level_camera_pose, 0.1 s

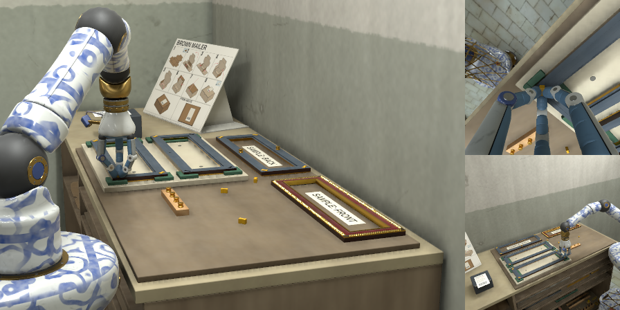R -275 498 1800, 0 100 0, 84 0 55, 2, tips 0 -11 146, 7 4 146, -8 4 146. Base. Camera 554, 0 25 97, 100 0 0
R431624700500600500584500555002t500500500i500500500m500500500 B500500500

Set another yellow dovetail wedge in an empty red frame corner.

R431625700500600500584500555000t500504498i496497498m504498498
